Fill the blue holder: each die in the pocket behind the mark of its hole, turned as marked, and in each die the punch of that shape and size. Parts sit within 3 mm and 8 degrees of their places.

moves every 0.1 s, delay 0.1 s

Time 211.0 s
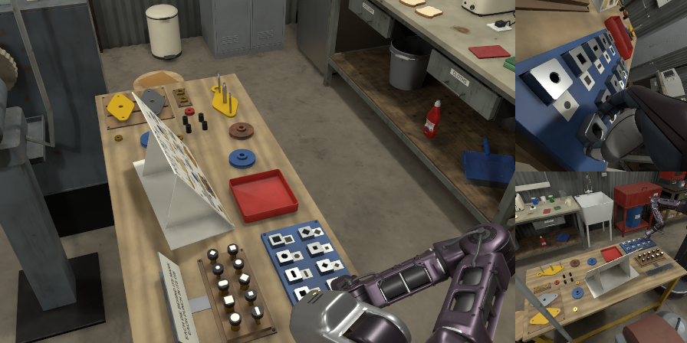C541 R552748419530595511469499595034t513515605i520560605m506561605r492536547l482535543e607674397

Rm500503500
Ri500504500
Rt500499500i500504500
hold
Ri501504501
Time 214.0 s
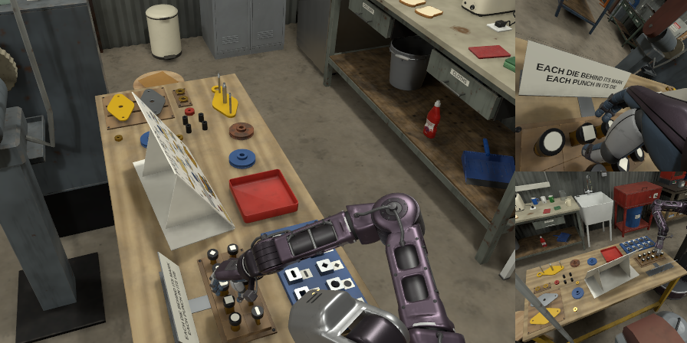C541 R482737417500600500410500544041t513513605i519565605m505566605r492534556l482533550e565666408

R499506499t500503500i500499500m500499500
R498511498501500500500t500510499i500495500m500496500r500500498l500500499
R498513498t500505500i500498500m500498500r500500499l499500500
R499511499t500499500i501500500l500500501e499507501
R500507499r500500501l500500501e498501500
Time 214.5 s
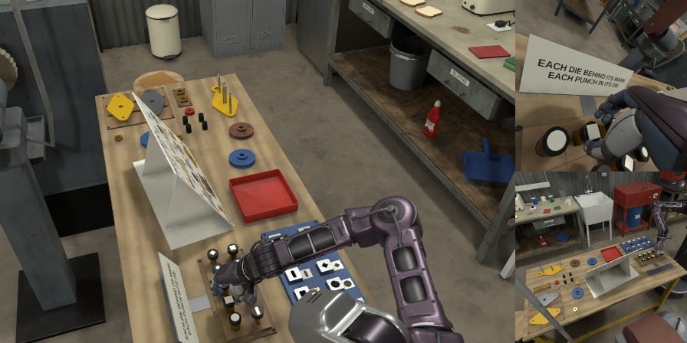C541 R482740417500600500410500544032t513519604i519562605m505563605r492534555l482533549e565669409

Ri500501500e499500500
hold
hold
hold
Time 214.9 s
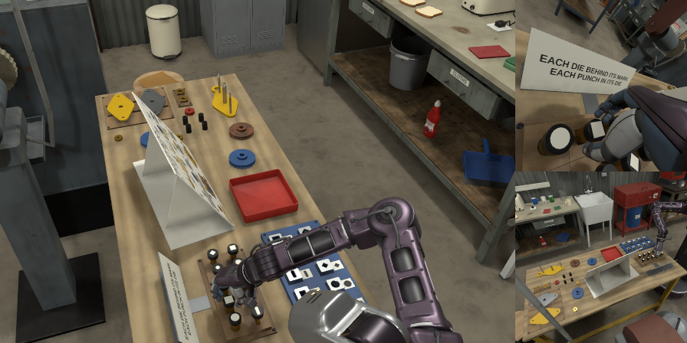C541 R482742417500600501410500544037t513515605i520564605m505564605r492534556l482533550e564669409

hold
hold
R499500499
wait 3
Rt500505500i500495500m500496500
hold
Rt500505500i500495500m500496500
Rt500505500i500495500m500496500
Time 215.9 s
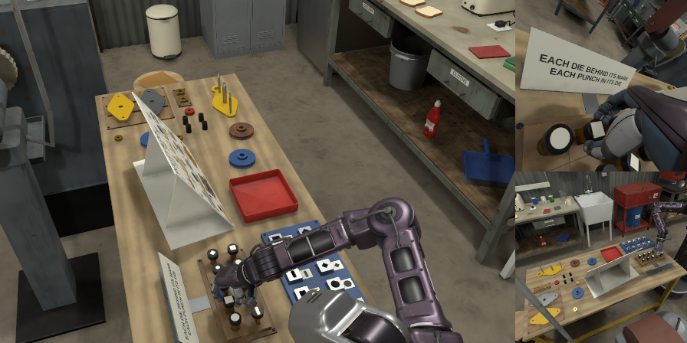C541 R482742417500600501410500544030t513518605i520560605m505561605r492534556l482533550e564669409

Rt500499500i500495500m500496500
Rt500499500i500495500m500496500
Ri500499500m500496501
Rm500496501
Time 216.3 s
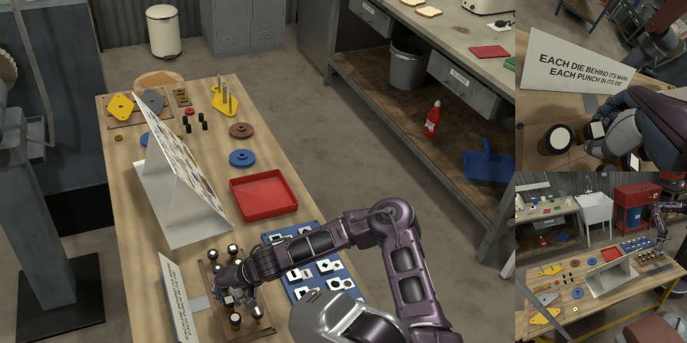C541 R482742417500600501410500544026t513518605i520556606m505556605r492534556l482533550e564669409

Rm500495500
Rt500503499i500497499m500499499
Rt500509498i500495499m500497498r500500499l500500499
Rt501511498i500494499m500497498r500500497l500500498
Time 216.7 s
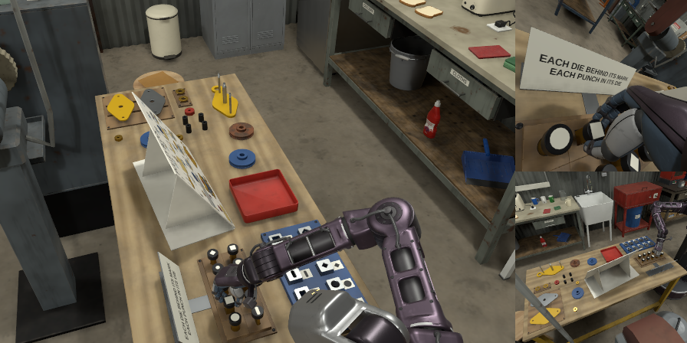C541 R482742417500600501410500544025t513518605i520556605m505554606r492534556l482533550e564669409

R500495499t501512498i499494499m500495498l501500498
R500487499t501512498i499493498m500494498l501500498
R500476500t501513497r500500498l501500498
R502467503i499492498r500500498
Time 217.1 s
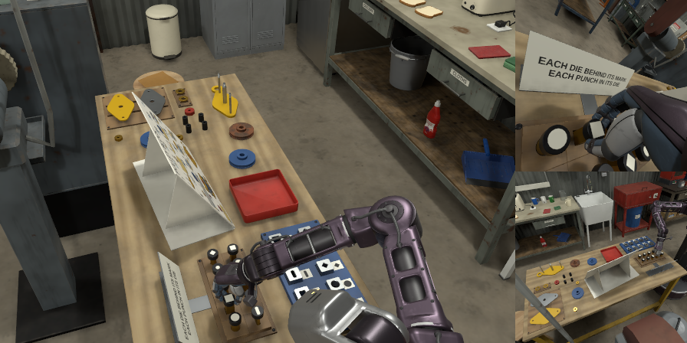C541 R482739417500600501410500544023t513520604i520555606m505554605r492534553l483533548e565668409

R505464508t501514497r500500498l500500498
R509469515t501516496i498491497m500493497r500500498l500500498
R514478524t502517496i498490497m500492497r500500498e514486496
R519487532t502518495r500500498l500500498e516494497
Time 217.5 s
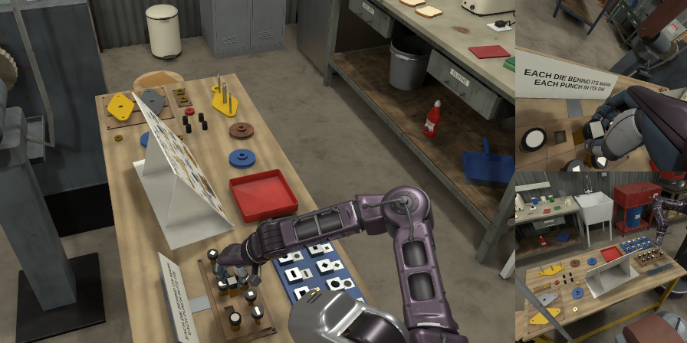C541 R485727421500600501410500544022t512520604i520555606m505553605r492533550l482533546e568660407

R522494540r500501498e517503499
R524498544l500501498e517510500
R526499546e513515502
R527500546e512519502
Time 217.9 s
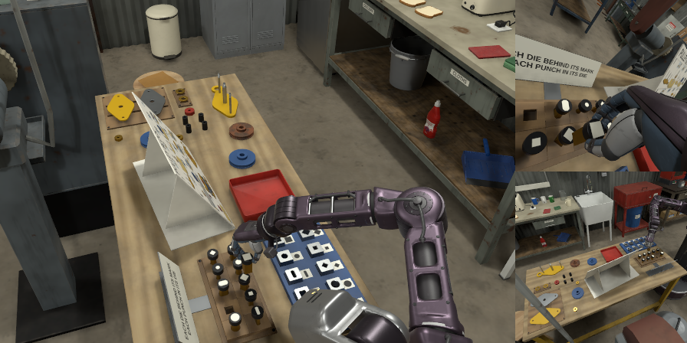C541 R494725438500600500410500544022t513520604i520555606m506553605r492534548l482534544e575661407

R527501546r499501499l500501499e508520502
R527502547e501519503
R525503545
R523505540
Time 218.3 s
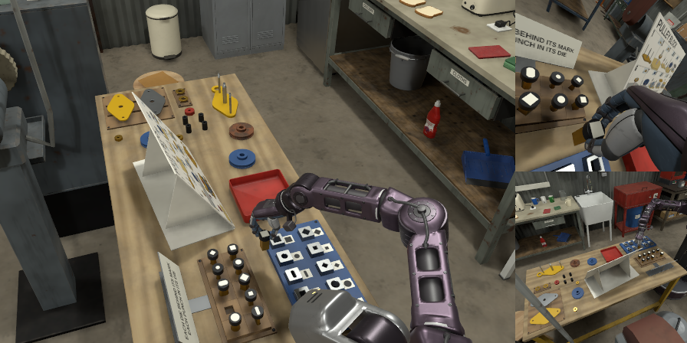C541 R503726455500600500410500544022t513520604i520555606m506553605r491535547l482535543e578668408

R519510532
R514515523501501500500
R507517514
R503514506
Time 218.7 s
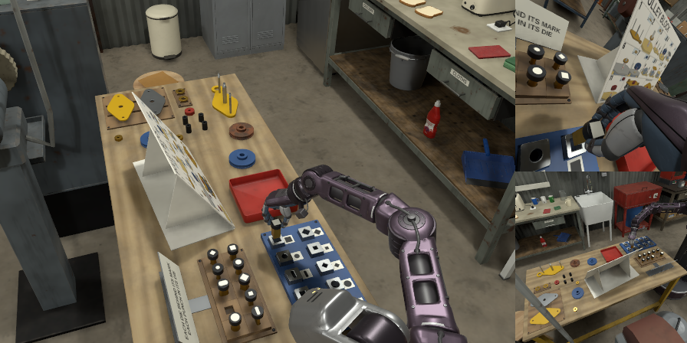C541 R512731469500600500410500545022t513520604i520555606m506553605r491535547l482535543e574676409

R500509501
hold
hold
hold
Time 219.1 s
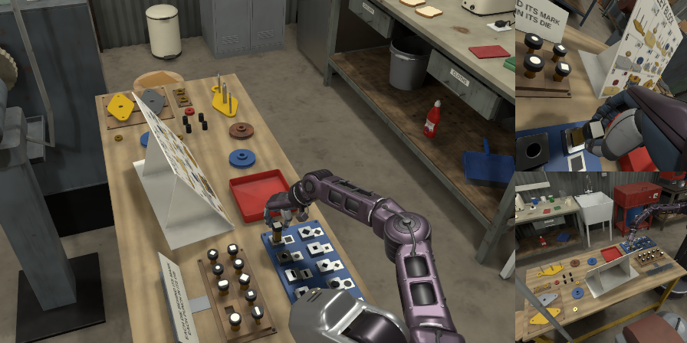C541 R512734470500600501411500545022t513520604i520555606m506553605r491535547l482535543e573679409

hold
R500500499
R499501500499499500500
R499503500
R499503499
R500503499
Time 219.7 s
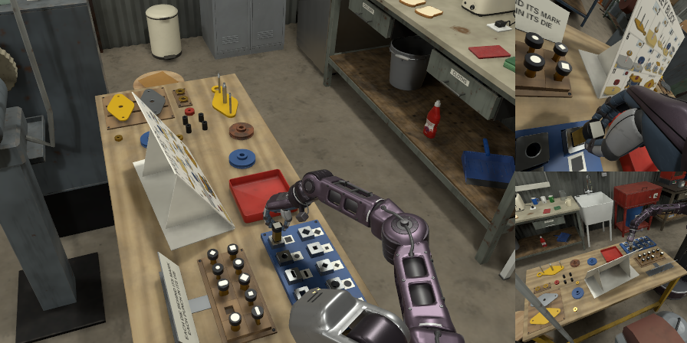C541 R512735471500600500410500544022t513520604i520555606m506553605r491535547l482535543e571680409

R500504499
R500505498
R499505498
R499504498
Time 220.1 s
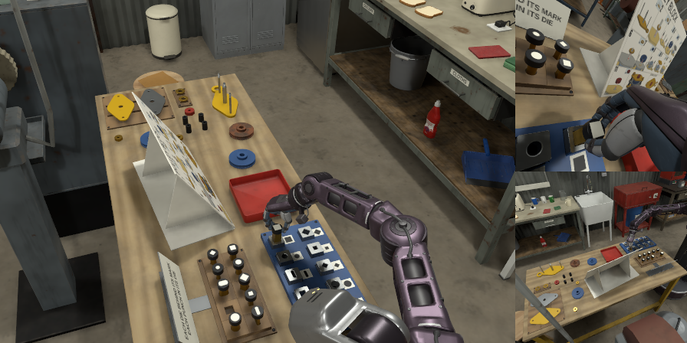C541 R512737471500600500410500544022t513520604i520555606m506553605r491535547l482535543e571682409

R499504499
R500504499
R500504499
R500504498
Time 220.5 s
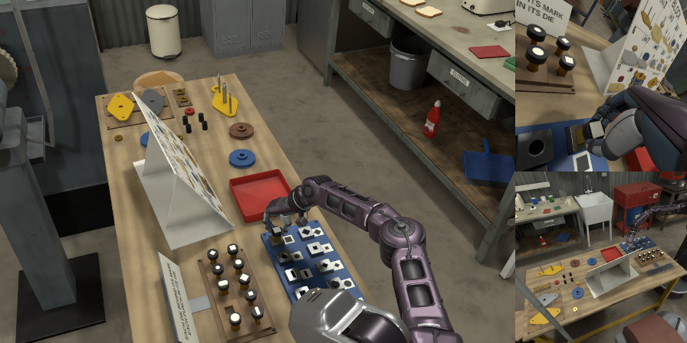C541 R512740471500600500410500544022t513520604i520555606m506553605r491535547l482535543e571683409

R499504498
hold
R499500499
hold
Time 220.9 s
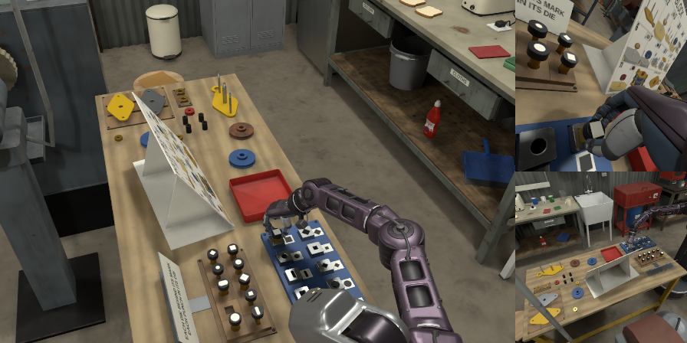C541 R512741471500600500410500544022t513520604i520555606m506553605r491535547l482535543e571684409

hold
R499500498t502514497i499492498m499494498r500501500
Rt501505499i500497499m500498499
R500500499t500499500i500501500m500501500r500499500
Rt500497500i500503500m501503500r500499500
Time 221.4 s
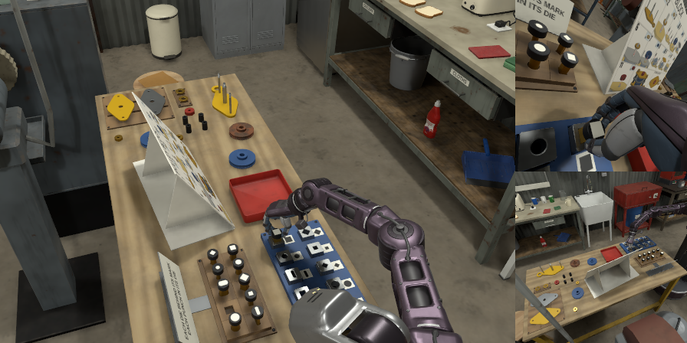C541 R512741471500600500410500544022t513520605i520555606m505553605r491536547l482535543e571684409

Rt500495500i500505500m500505500
Rt500493500i499509500m500512500r500500503l501498502
Rt500496500i499507500m500509500r500499503l500499504
Rt500499500r500499506l500499503
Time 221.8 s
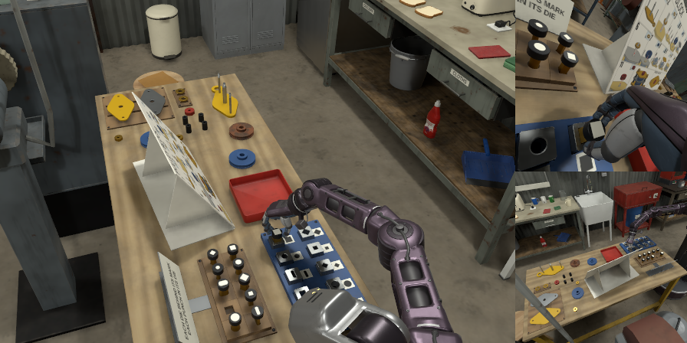C541 R512742471500600500410500544030t512516605i520559606m506557605r491535547l482535542e570684409

Rm500501500l500499505
Rt500502500i500499500
Rt500501500r500500502
Rr500500502
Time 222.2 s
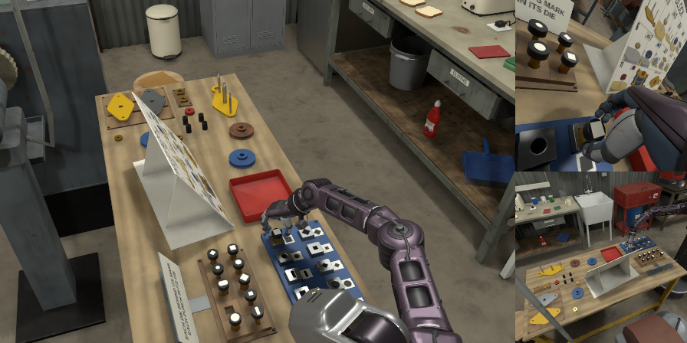C541 R512742471500600500410500544039t512514605i519565606m506565605r491534553l482532548e570684409

R499497498l500500501
R499491497
R498484494
R494480484e513479500
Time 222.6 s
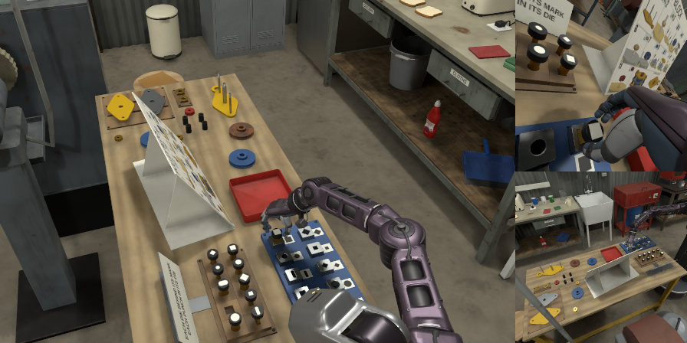C541 R512740470500600500410500544038t513514605i520564606m506565605r491534555l482532550e571684409

R491479473e519475498
R487484461e521474496
R484489454
R483494449
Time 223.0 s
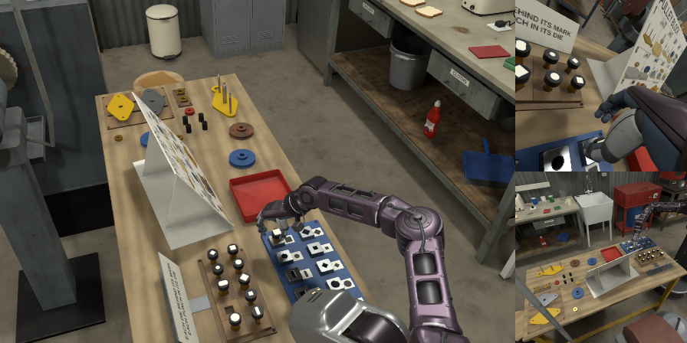C541 R508733459500600500410500544038t513514605i520564606m506565605r491534555l482532550e577675408

R482496448
R482497448
R481497448
R483498451e495483498
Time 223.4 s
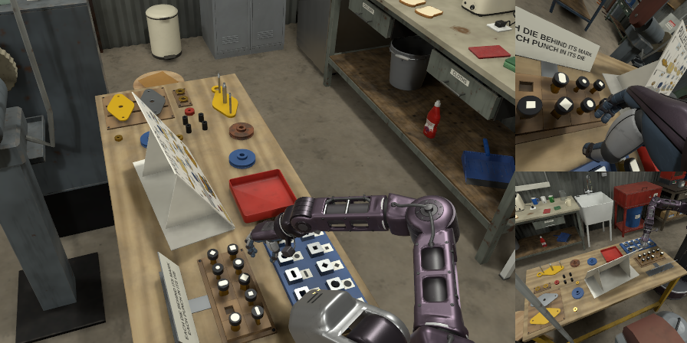C541 R501731439500600501410500544038t513514605i520564606m506565605r491534555l482532550e581666407

R485500457
R488505466
R490510474
R494512484
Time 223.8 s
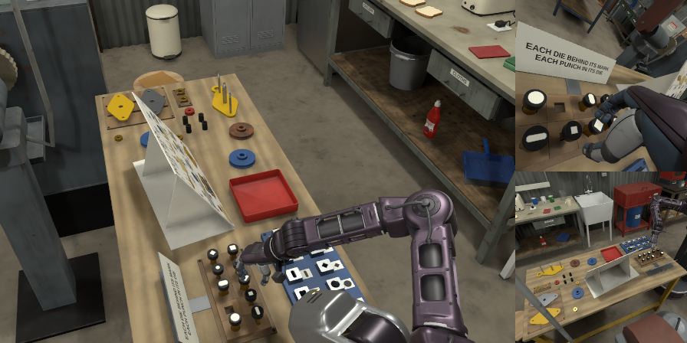C541 R496732424500600500410500544038t513514605i520564606m506565605r491534555l482532550e579661406

R497511492
R499507497
hold
hold
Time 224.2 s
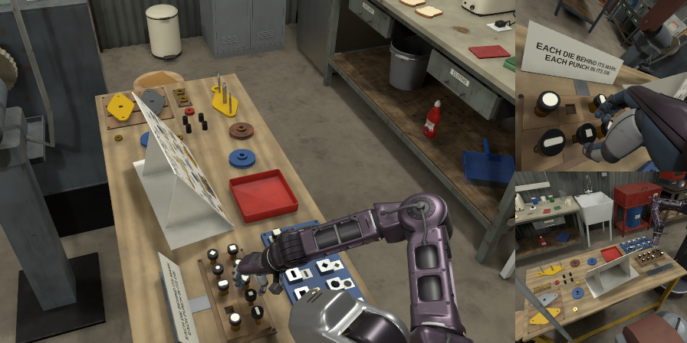C541 R495736421500600500410500544038t513514605i520564606m506565605r491534555l482532550e578665407

hold
R499506499
R499512500
R499514500
R499512499
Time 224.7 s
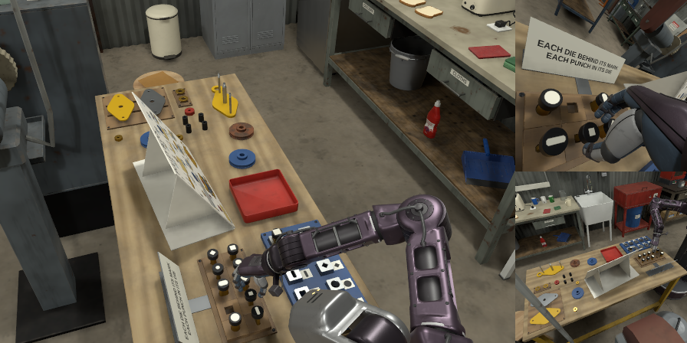C541 R495738421500600500410500544038t513514605i520564606m506565605r491534555l482532550e577666407

R499507498
hold
hold
hold
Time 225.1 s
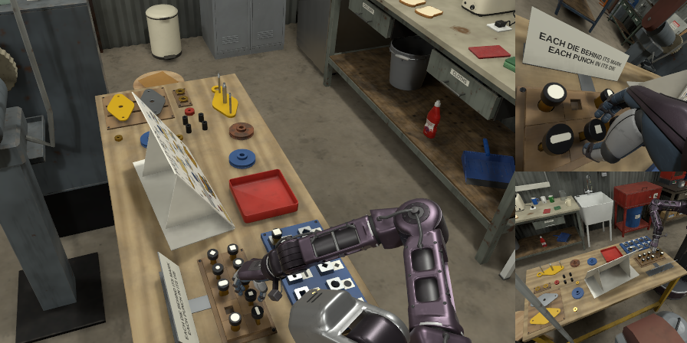C541 R495742421500600500410500544038t513514605i520564606m506565605r491534555l482532550e577669408

Rt500505500i500494500m500495500
hold
Rt500505500i500494500m500495500
Rt500504500i500494500m500495500
Rt500504500i500494500m500495500
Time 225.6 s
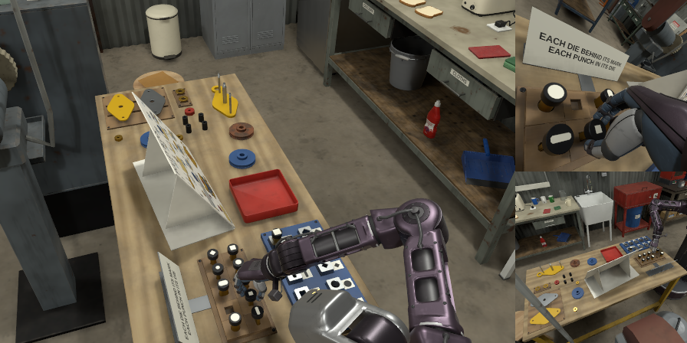C541 R495742421500600500410500544028t513518605i520558606m506560605r491534555l482532550e577669408

Rt500499500i500498500m500495500
Rm500494500
Rt500506499i500495499m500498499
Rt501515497i499492498m500497498r500500498l501501499
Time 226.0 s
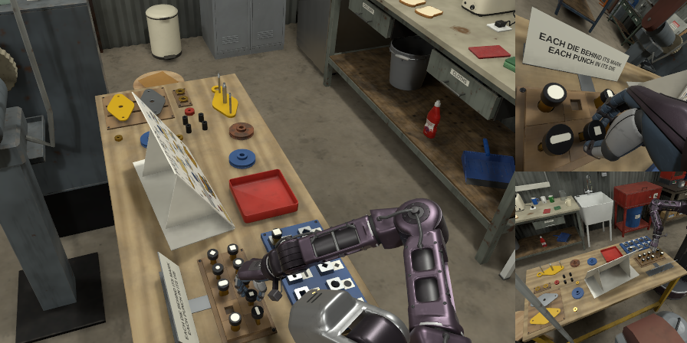C541 R495742421500600500410500544026t512517605i520556606m506555606r491534555l482532550e577669408

R500500499l501501498
R500495499t501515496i499492497m499496498r500500497
R500487500i499491497m499495498l501500498
R502476502r500500498l501500498e503479496
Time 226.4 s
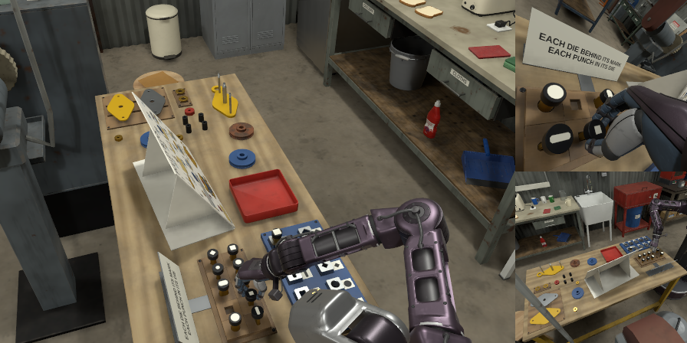C541 R495741421500600500410500544023t512520604i520555606m505555605r492534553l482533548e577669408

R506467505t502513497r500500498
R514466512t503514496i498490497r500500498l500500498
R522473521t503516496i498489497m500494498r500500498l500500498
R530483530t503518496i498488497r500500498
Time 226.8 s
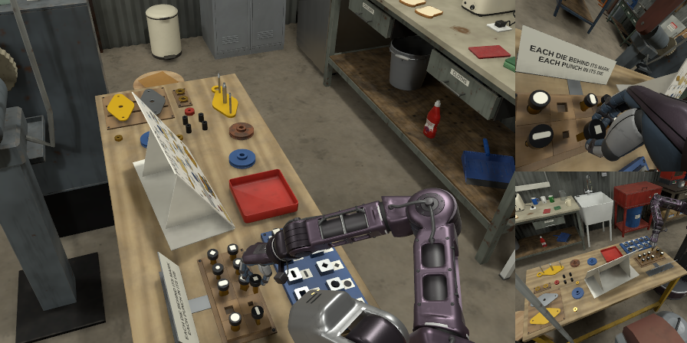C541 R499729425500600500410500544023t512520604i520555606m505555605r492534551l482533546e580660406

R536492535t502519495m500493498r500501498l500500498
R539496538r500501498
R541499538i498487496l500501499
R541500538
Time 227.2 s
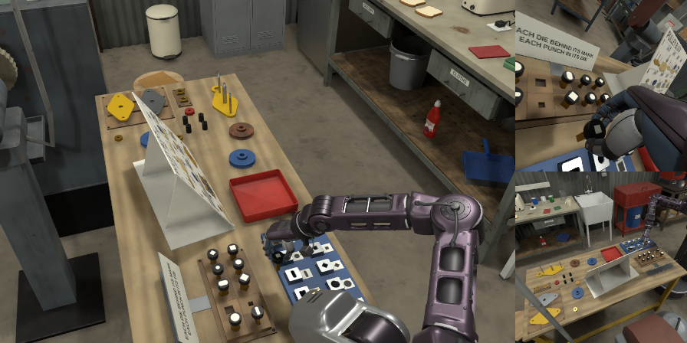C541 R513726439500600500410500544022t512521604i520555606m505555605r492534548l482533544e591661403

R541499539e515514496
R539500537r500501499l500501499
R537502535
R531508529
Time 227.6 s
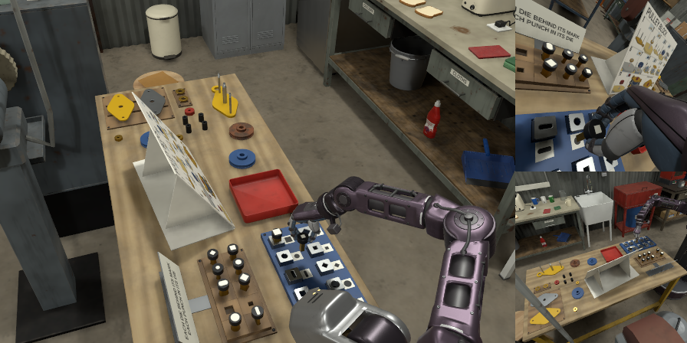C541 R527726453500600499410500544022t512521604i520555606m505555605r492535548l482534543e597667401

R522514522501501499500
R513517513
R506515505
R502509501
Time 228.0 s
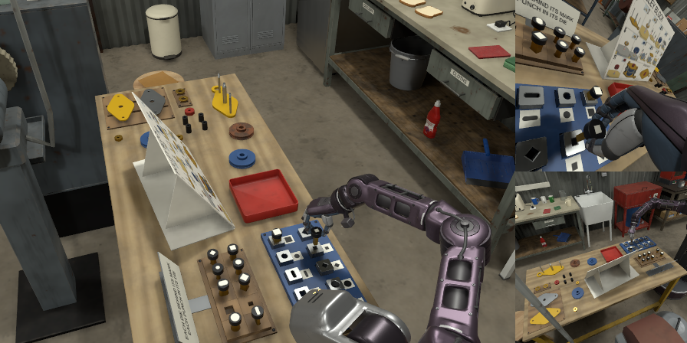C541 R537731463500600500411500545022t512521604i520555606m505555605r492535547l482535543e597673402

R500504499
hold
hold
hold
